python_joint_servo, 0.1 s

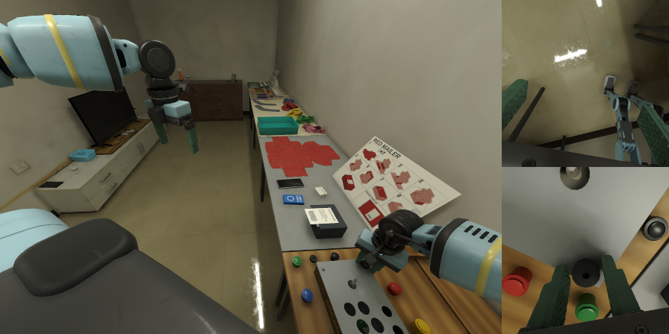R joints 96 29 -107 80 -94 68 -110, 523 -181 70, 0 1 -100, 29 96 1, 33. L joints -6 125 25 99 122 -85 22, 419 425 413, 0 0 -100, 0 -100 0, 110. Torso joints 489. Base. Camera 129 40 648, 72 37 -59, 45 -89 0
right.servo_j([1.667, 0.513, -1.864, 1.399, -1.645, 1.180, -1.923])
right.gripper.move(0.033)
left.servo_j([-0.108, 2.186, 0.436, 1.737, 2.133, -1.485, 0.387])
left.gripper.move(0.110)
torso.move(0.489)
base.move(0.000, 0.000, 0.000)

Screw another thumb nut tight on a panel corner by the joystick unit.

right.servo_j([1.672, 0.508, -1.872, 1.392, -1.636, 1.175, -2.207])
